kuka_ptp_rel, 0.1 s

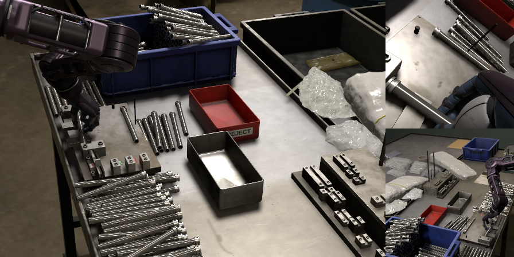R joints 73 12 -127 120 -147 79 -43, 308 23 50, -25 11 -96, 96 -13 -26, 10, tips 13 27 105, 20 48 106, 5 50 105, -9 36 47, -18 35 43. Torso joints 810. Camera 95 -1388 906, 30 80 -52, 94 -34 2

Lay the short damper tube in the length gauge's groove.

PTP_REL {A1 0.38, A2 -0.04, A3 -0.54, A4 0.13, A5 -0.61, A6 -0.78, A7 -1.24}
GRIP(0.0)
SET_thumb({thumb_x -0.5, thumb_y -1.0, thumb_z 0.0})
